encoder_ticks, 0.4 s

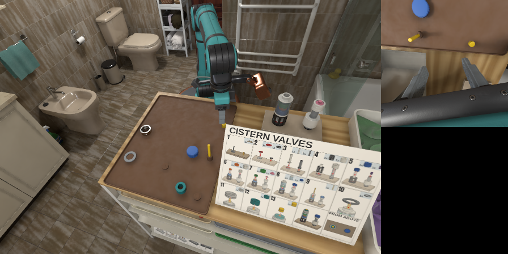R joints 5 12 74 0 94 -85, 774 -57 190, 0 1 -100, -99 17 0, 66. Base. Camera 1304 -191 737, -67 2 -74, 15 98 -11
2102,2184,2888,2053,3116,1081,66,0,0,2048

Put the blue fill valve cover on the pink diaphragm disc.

2182,2210,2931,2049,3046,842,66,0,0,2048
